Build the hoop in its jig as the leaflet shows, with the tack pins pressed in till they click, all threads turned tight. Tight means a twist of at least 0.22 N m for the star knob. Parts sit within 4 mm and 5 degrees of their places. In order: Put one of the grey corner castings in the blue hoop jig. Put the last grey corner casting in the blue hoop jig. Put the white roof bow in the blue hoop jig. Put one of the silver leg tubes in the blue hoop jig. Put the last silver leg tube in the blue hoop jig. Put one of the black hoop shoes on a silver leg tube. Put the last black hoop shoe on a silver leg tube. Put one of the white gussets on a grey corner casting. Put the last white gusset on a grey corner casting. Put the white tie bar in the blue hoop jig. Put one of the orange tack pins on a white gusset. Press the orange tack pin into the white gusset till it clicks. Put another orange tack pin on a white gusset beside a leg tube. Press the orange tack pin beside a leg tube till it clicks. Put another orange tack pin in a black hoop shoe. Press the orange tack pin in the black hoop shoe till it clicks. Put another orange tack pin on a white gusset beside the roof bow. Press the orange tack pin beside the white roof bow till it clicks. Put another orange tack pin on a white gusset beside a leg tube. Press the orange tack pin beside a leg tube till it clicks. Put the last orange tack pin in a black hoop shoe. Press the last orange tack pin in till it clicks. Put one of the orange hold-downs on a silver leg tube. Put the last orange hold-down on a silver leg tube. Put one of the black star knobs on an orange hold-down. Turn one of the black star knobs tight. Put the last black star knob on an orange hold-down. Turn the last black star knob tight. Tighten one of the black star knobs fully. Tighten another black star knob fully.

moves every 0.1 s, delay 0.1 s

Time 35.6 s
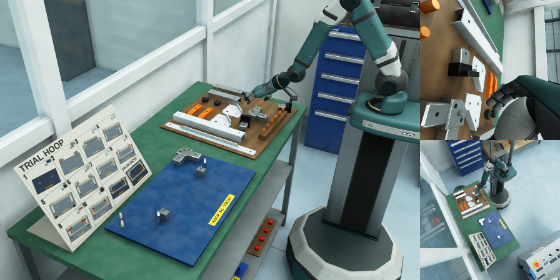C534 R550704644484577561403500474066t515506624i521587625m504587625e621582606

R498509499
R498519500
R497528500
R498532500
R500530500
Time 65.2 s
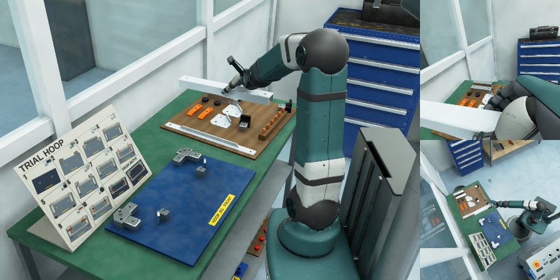C534 R508646551435568533545500589034t514522624i520571625m504571625e555569433

R499499499500500500500 B494500573
B493500577
B493500581
B493499585
B493499586
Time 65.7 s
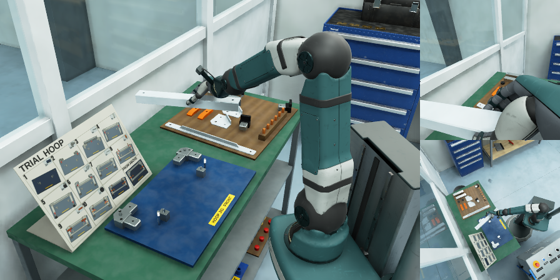C534 R478646528428568514519500598034t514522624i520571625m504571625e554569427

B493499587
B493499587
B493499586
B494499585
B494499583
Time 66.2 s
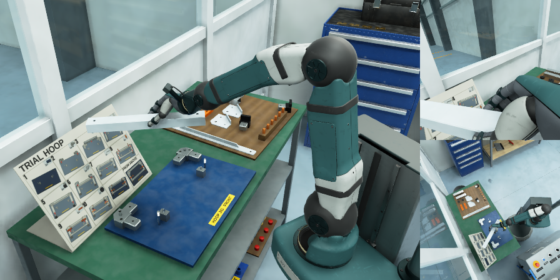C534 R452646493427568491488500599034t514522624i520571626m504571625e556569421

B494499580
B493499576
B494499572
B495499566
B496499560
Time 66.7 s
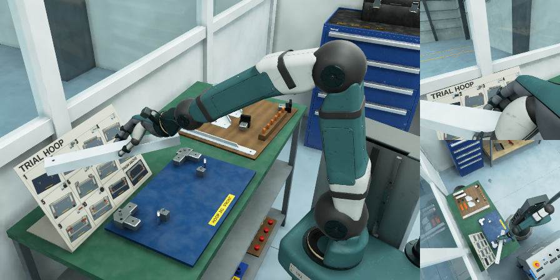C534 R439646457433568471461500592034t514522624i520571626m504571625e559569416

B496499554
R500499500 B496500547
B496500540
R500500500 B497500533
B498500525
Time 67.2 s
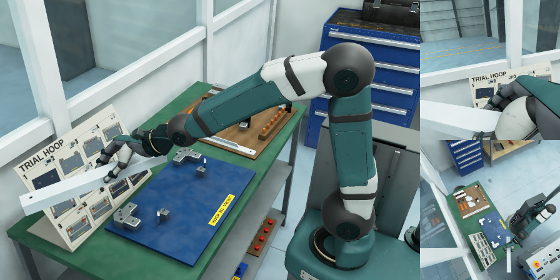C534 R436646433439568460445500584034t514522624i520571626m504571625e561569414

R500499500 B499500516
R500499501 B500500508
hold
hold
hold
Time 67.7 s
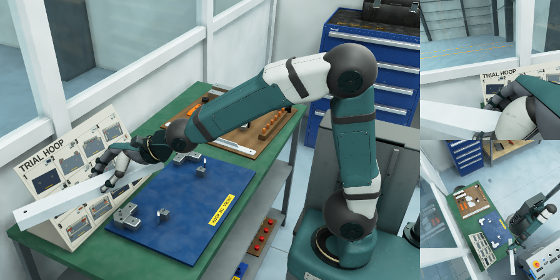C534 R436646427440568457442500581034t514522624i520571626m504571625e561569414

hold
B498500500
B494500500
B488500500
B482500499
R501499501 B476500499
